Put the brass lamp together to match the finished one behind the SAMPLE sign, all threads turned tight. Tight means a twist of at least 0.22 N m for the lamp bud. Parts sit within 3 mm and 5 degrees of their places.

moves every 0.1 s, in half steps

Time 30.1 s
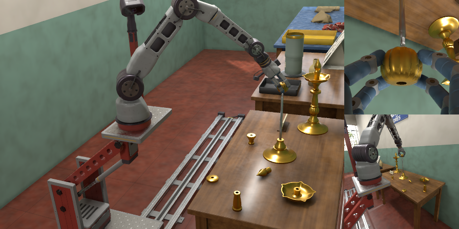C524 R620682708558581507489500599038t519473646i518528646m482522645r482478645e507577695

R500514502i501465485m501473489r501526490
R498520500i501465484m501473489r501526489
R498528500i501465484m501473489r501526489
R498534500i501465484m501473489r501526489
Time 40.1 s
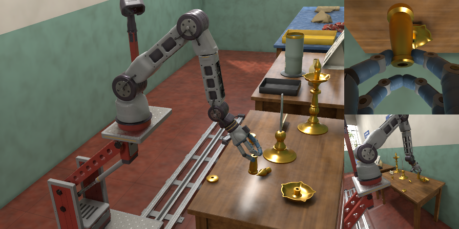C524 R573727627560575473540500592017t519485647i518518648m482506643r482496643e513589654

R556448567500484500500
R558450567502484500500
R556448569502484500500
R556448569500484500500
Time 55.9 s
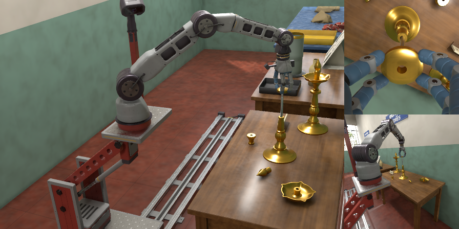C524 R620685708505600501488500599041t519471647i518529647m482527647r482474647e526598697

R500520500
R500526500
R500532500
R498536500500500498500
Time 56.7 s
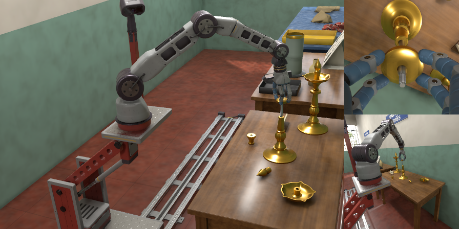C524 R620699708514599502488500599041t519472647i518529647m482527647r482474646e526598697

R496536498505500464500
R496538498505500462500
R496546498503500466500
R496548500503500468500
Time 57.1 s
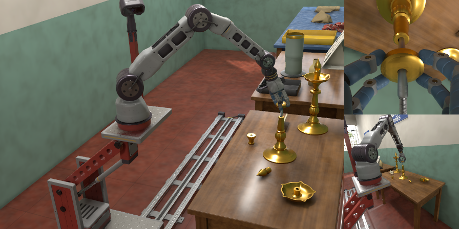C524 R620706708539592505488500599041t520473646i518529646m482528647r482474646e521591697

R498554500502500476500
R498552498501500486500
R498548500501500494500
R498542500
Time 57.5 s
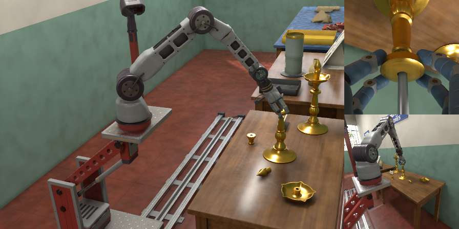C524 R620716708550587506488500599037t520474646i518527646m482527647r482474646e523594697

R498526500
Rt498510497i501485496m501482494r501517494
Ri501489497m501482494r501517494
Ri501489497m501481494r501517494
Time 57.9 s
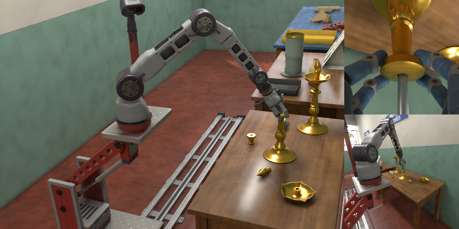C524 R620720708550587506488500599032t519475646i518524646m482527647r482475646e525596697

R498500500t499506498i501492498m501486496r501513496
R498498500t500502500i500497500m500495499r500504499
Rt500499500i500501500m500500501r500499500
Rm500501500
Rt500499500
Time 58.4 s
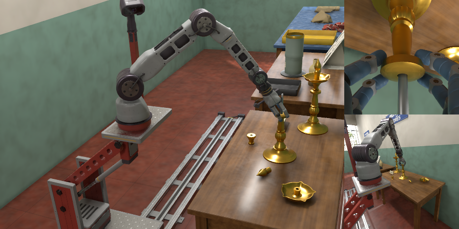C524 R620720708550587506488500599036t519473646i518525646m482530647r482472647e525596697

R500498500t500499500i500501500r500499500
Rt500497500i500503500m500502500r500498500
R498498500t500493500i500509500m500506500r500493500
R494496499t499488500i500514500m500510499r500490500
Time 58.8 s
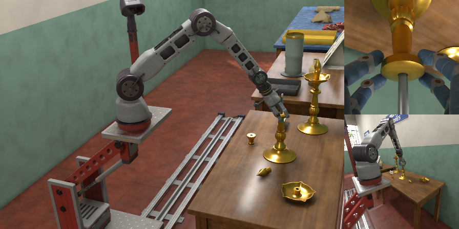C524 R620720708550587506488500599043t519470646i518529646m482532647r482470647e525596697

R478488498t499488500i500517500m500511499r500489500
R458482494t500490500m500509499r500490500
R438474493t500495500i500506500m500505500r500493500
R430472494
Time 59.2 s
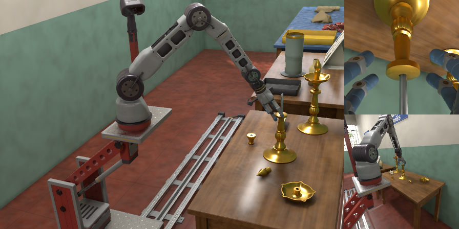C524 R609715707550586506488500599072t519457646i518544646m482543646r482457647e519589696

R431484504500498500500
R438506515500496500500
R439530531500492500500
R438548545500488500500
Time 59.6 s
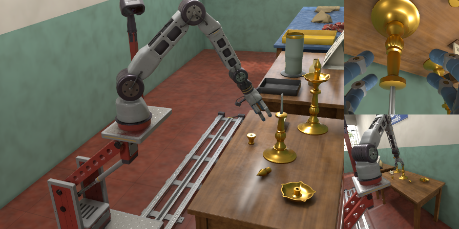C524 R597716710550586508485500599072t518456646i518544646m482544647r482456647e514584698

R439560553500488498500
R441564555500488498500
R441566555500488498500
R443568555502488498500
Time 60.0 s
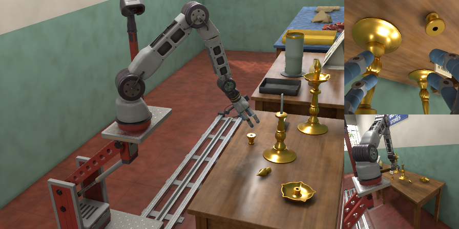C524 R583732723551585513475500597072t518456646i518544646m482544647r482456647e517589706

R447568556502486498500
R451568554500486498500
R461566551500488500500
R474562546502490500500
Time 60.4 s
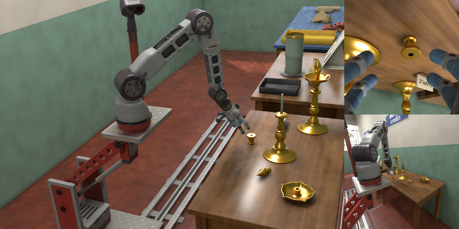C524 R573746735550585518466500594072t518456646i518544646m482544647r482456647e522599716

R495548534502494500500
R510534521500496500500
R511518509
hold
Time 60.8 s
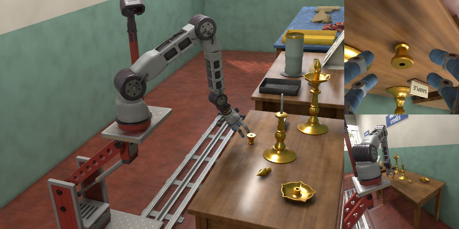C524 R574753739549585519464500593072t518456646i518544646m482544647r482456647e526607721

R500500500
hold
R502502500t500502500i500498500m500498500r500502500
R512510503i500497500
R525520508t500506500i500491500m500492500r500508500
R539532515t500502500i500497500m500498500r500502500
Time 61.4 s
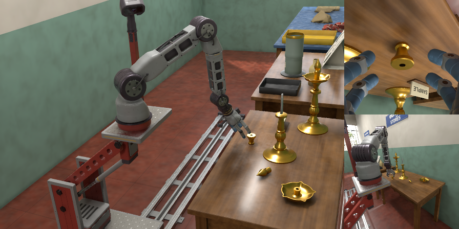C524 R577755740549585519464500593066t518459646i518541646m482541647r482459647e527610721

R547540518t500504500i500494500m500494500r500506500
R549542518t500499500i500502500m500501500r500498500
R543538516r500498500
R533530513
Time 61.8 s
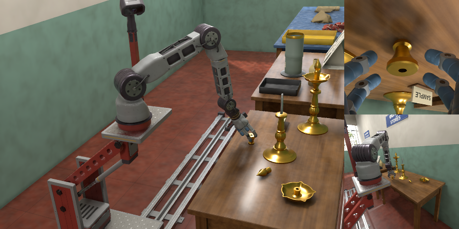C524 R586763743549585519464500593061t518461646i518538646m482538647r482461647e531620723

R523520508
R512510505m500501500
hold
hold
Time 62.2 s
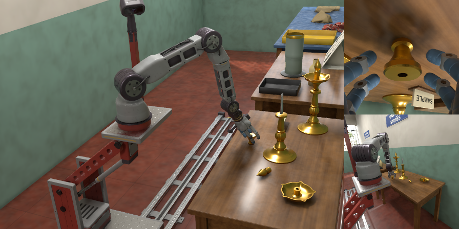C524 R590766745549585519464500593064t518460646i518540646m482540647r482460647e533623723

hold
Rt500504500i500496500m500496500r500503500
Rt500507500i500493500m500493500r500507500
Rt500510500i500490500m500490500r500510500
Rt500510500i500489500m500489500r500511500
Rt500511500i500488500m500488500r500512500
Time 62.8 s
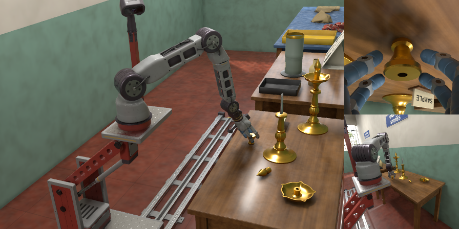C524 R590766745549585519464500593045t518470646i518531646m482531647r482469647e533623723

Rt500511500i500489500m500488500r500512500
Rt500511500i500489500m500499500r500512500
Rt500501499i500498499m500495498r500504498
Rt500507496i500488495m500484494r500514494
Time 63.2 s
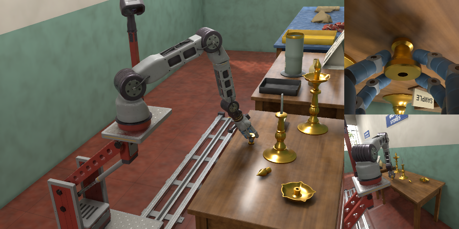C524 R590766745549585519464500593027t518479647i518523647m482527647r482477648e532623723

Rt500513494i500478491m500473490r500522490
Rt500515494i500477491m500474490r500525490
Rm500476491
Rm500477492
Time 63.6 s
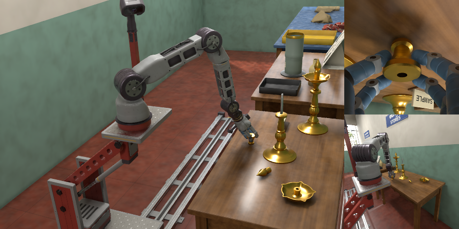C524 R590767745549585519464500593025t519480645i518521645m482522646r482478646e533623723

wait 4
R502498500
hold
hold
hold
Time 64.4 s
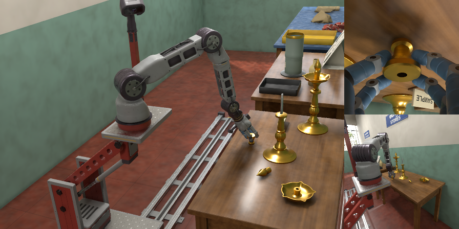C524 R590767745549585519464500593025t519480645i518521645m482522646r482478646e533623723

R500476500
R502452498
R510428495500502500500t499515494i500477491m500476491r500525490
R517414487500504500500
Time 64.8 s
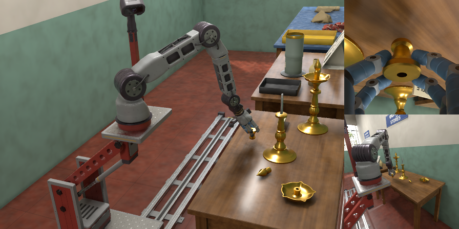C524 R592755744549585519465500594024t519480645i518521645m482522646r482478646e530616722

R524404482500504500500t499518492i500474488m500473488r500529487
R528402480500506500500t499520491i500471486m500470486r500532485
R530404481500506500500t499521491i500469485m500469485r500533484
R530404479500506500500
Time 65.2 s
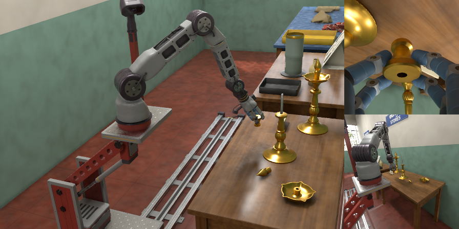C524 R598735740550585517468500595024t519481645i518520645m482521646r482479646e523600716

R532404477
R532404477500504500500
R530404477500506500500
R530404477500506500500
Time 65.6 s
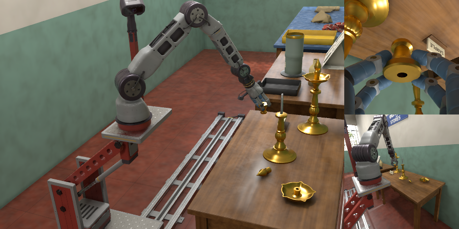C524 R604714735551585515472500596024t519481645i518520645m482521645r482479645e516589710

R532404477500506500500
R532406475500504500500
R533406473500504500500
R533408473500506500500
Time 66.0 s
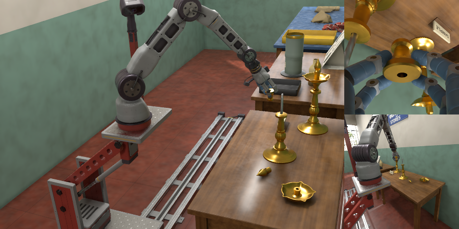C524 R611694729551585513476500597024t519481645i518520645m482521645r482479645e509581704

R535414469500506500500
R535426465500506502500
R529448466497506506500
R518470474495504508500
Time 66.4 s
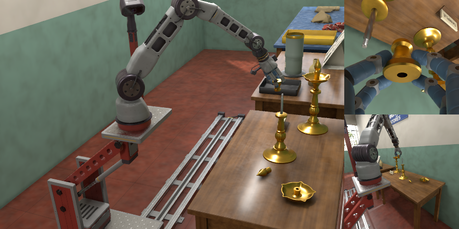C524 R618680722549587510480500598024t519481645i518520645m482521645r482479645e507578701

R510488483497502506500
hold
hold
hold
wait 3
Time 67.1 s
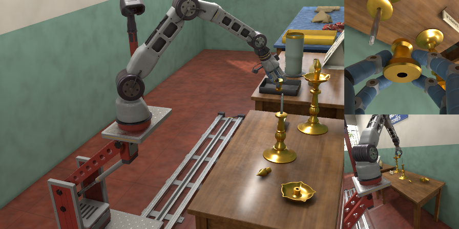C524 R618680720548587509480500598024t519481645i518520645m482521645r482479645e508578700

R500500500
hold
Ri501469484m501470486r501532485
hold
R500494498
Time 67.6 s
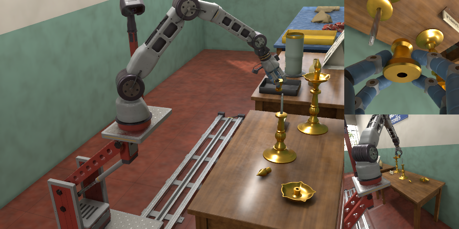C524 R618680720548587509480500598024t519481645i518520645m482521645r482479645e508578700

R501484486500502500500
R503472470500504502500
R504472454500506502500
R505482448500508502500
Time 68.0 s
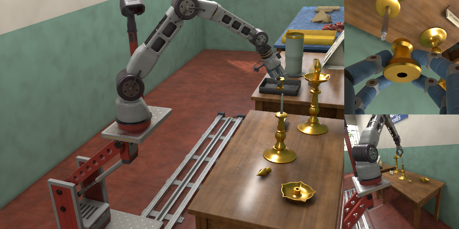C524 R619676715547588508483500599024t519481645i518520645m482521645r482479645e507577697

R504498460500506500500
R502510474498504500500
R501516488
R500516498
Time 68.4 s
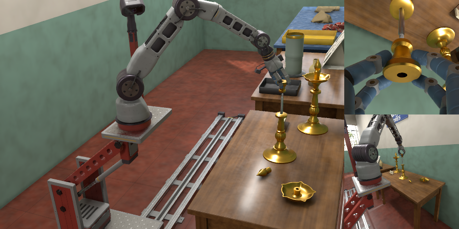C524 R620678708547588506486501599024t519481645i518520645m482521645r482479645e508578695

R500518500
R500522500i501469484m501470486r501532485
R498528500i501469484m501470486r501532485
R498536500i501469484m501470486r501532485
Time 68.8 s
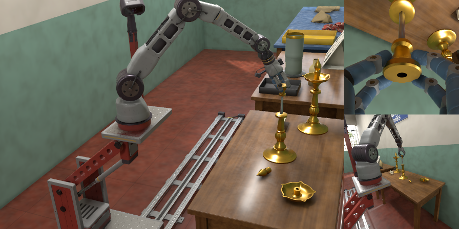C524 R620683708547588505486501599024t519481645i518520645m482521645r482479645e510579695

R500548500i501469484m501470486r501532485
R502560500i501469484m501470486r501532485
R500572502i501469484m501470486r501532485
R498578500i501469484m501470486r501532485
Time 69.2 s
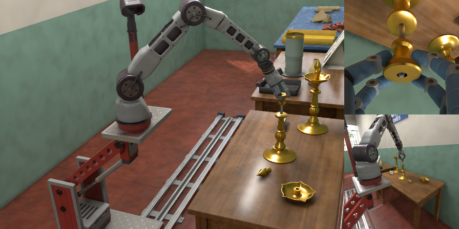C524 R620696708547588505486501599023t519481645i518520645m482521645r482479645e515585696

R498566500i501469484m501470486r501532485
R500544500i501469484m501470486r501532485
R500520500i501469484m501470486r501532485
Ri501469484m501470486r501532485
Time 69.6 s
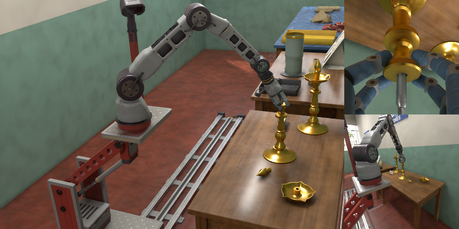C524 R620707708547588505486501599023t519481645i518520645m482521645r482479645e520590697

Ri501469485m501470487r501532486
Ri501469485m501470487r501532486
R500502500t499516493i501476489m501477491r501525490
R500500500t500506498i500491497m500492497r500509497
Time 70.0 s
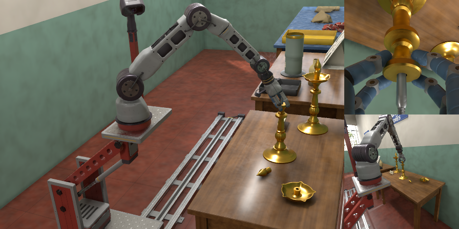C524 R620707708547588505486501599023t519481645i518520645m482521646r482478646e520590697

Rt500499500i500500501m500500501r500501500
Ri500501500m500501500r500499500
hold
Rt500500499i500500499
Rt500498500i500502500m500502500r500498500
R498498500t500492500i500507500m500507500r500493500
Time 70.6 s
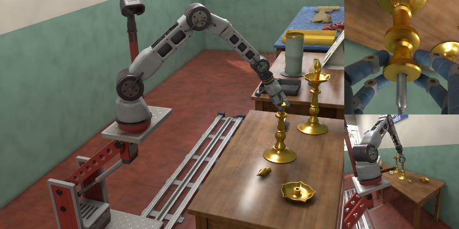C524 R620707708547588505486501599030t519478645i518523645m482524646r482475646e520590697

R494496499t499486501i500513501m500512500r500488500
R476490498t499486501i500513501m500513500r500488500
R458482496t500489501i500511501m500511500r500490500
R442472493
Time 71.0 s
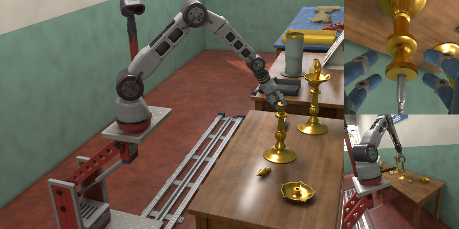C524 R614704708547588505486501599061t519461646i518538647m482539646r482462646e516586696

R435472490m500503500
R442484479502504500500
R455502466502506498500i500501500
R469524443500510496500
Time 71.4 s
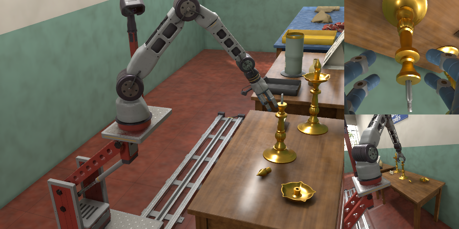C524 R602702702549587505490500599064t519460647i518540647m482540646r482460646e508578694

R478538426501514494500
R487552415501516494500
R490554413501518492500
R494556411501516492500
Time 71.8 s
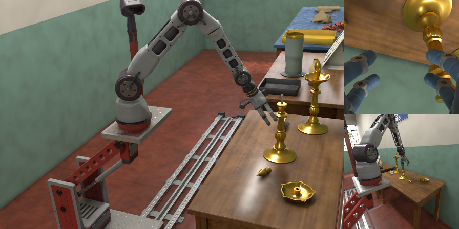C524 R600713684554584499502500600065t519459647i518540647m482540646r482460646e512581687

R498556409501516492500
R498560411499518492500
R498560413499518492500
R500558414499518492500
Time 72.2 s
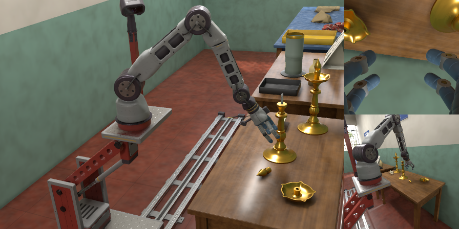C524 R599725664558581492514499599065t519459647i518540647m482540646r482460646e519589677

R500558414499520490500
R500558414497522492500
R500560414497522492500
R501560416497522492500
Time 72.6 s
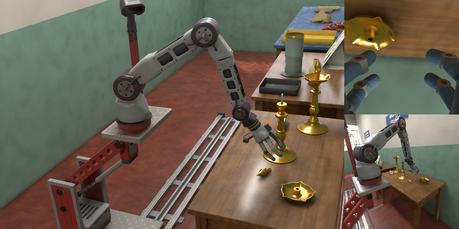C524 R600738645561577482530499595065t519459647i518540647m482540646r482460646e526601667

R503560418497522492500
R509558422497520494500
R512556429497518494500
R517546449498514496500
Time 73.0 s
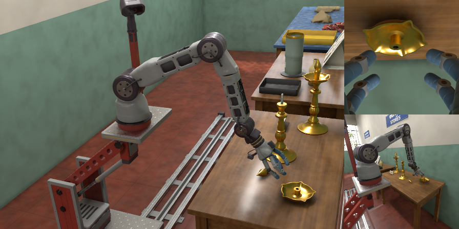C524 R602751629561574471543500590065t519459647i518540647m482540646r482460646e532614658

R519534470498508498500
R513516487
hold
R500498500
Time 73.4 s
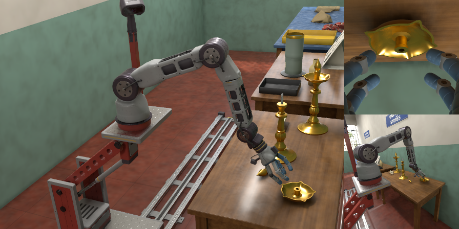C524 R604754626561573470545500589065t519459647i518540647m482540646r482460646e533620656

hold
R504502498t500502500i500498500m500498500r500502500
R517514491t500505500i500495500m500495500r500505500
R534530483
R548546474t500505500i500495500m500495500r500505500
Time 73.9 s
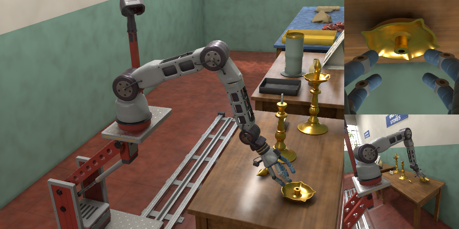C524 R608757624561573470545500589057t519463647i518537647m482537646r482464646e535624655

R557552471t500505500i500495500m500495500r500505500
R548546476t500501500i500499500m500499500r500501500
R534532483t500507499i500490498m500490499r500510499
R517516491t500502500i500498500m500499500r500501500
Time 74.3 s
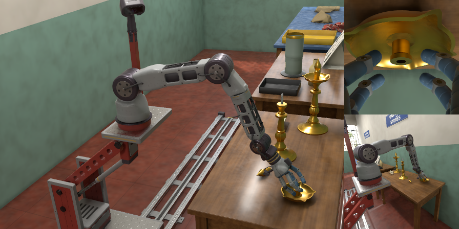C524 R618766619561574470545500589048t519468646i518532646m482532646r482468646e538637653

Rt500504499i500494499m500495499r500505499
R500498500t500499501i500502501m500502501r500498501
hold
hold
Rt500499500
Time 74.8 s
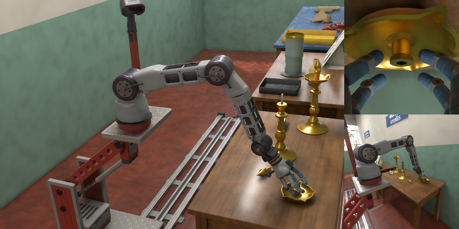C524 R619767618561573470545500589045t519469647i518530647m482531647r482469647e538638653

Rt500504500i500496500m500496500r500504500
Rt500508500i500492500m500493500r500507500
Rt500511500i500490500m500490500r500510500
Rt500511500i500489500m500489500r500511500
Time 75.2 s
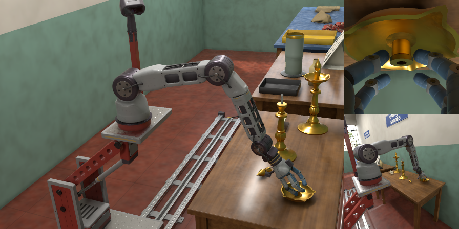C524 R618767618561573470545500589027t519479647i518522647m482523647r482477647e538638653

Rt500511500i500489500m500488500r500512500
Rt500502499i500498499m500497499r500502499
Rt500511495i500485494m500488495r500512495
Rt500520490i500471486m500477488r500523488
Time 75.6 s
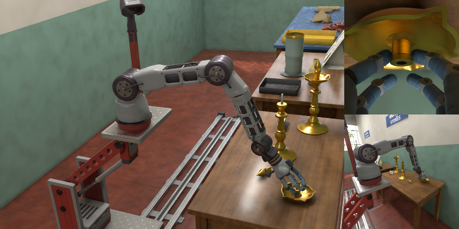C524 R619767618561573470545500589022t519482647i518519647m482511644r482489644e538638653

Rt500527487i500464480m500470483r500530483
Rt499526487m500480488r500520488
Rt499528487i500462480m500479488r500521488
hold
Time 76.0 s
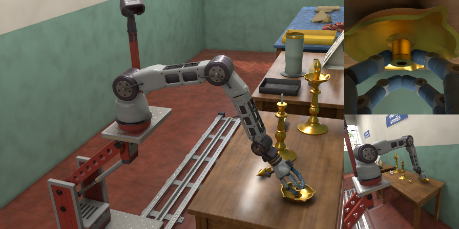C524 R618767618561573469545500589020t518483647i518519646m482505641r482495641e538638653

hold
R500478502
R501454506500498500500
R502428520500494500500
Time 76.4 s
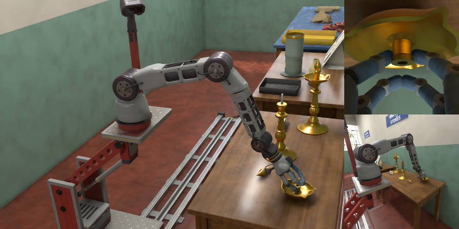C524 R619761619561573470544500590020t518483647i518519647m482505641r482495641e537634653

R499414538500490500500
R497410554500486500500
R499414562500484500500i500461478
R498418566500482500500
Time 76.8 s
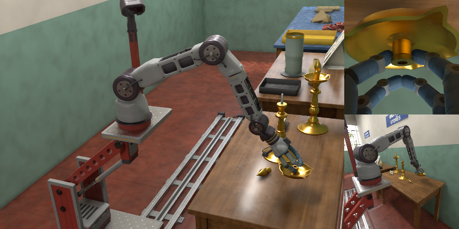C524 R618743632564573477534500594020t518483647i518519647m482505641r482495641e533617659

R496418566500484500500
R496420568502484500500
R496422568502484500500
R496422568500486502500
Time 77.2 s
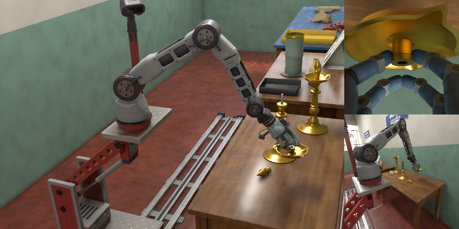C524 R618727646567573485523500597020t518483647i518519647m482505641r482495641e527603666

R496422568500488502500
R496420570500488500500
R496422568500488500500
R496422570502488500500
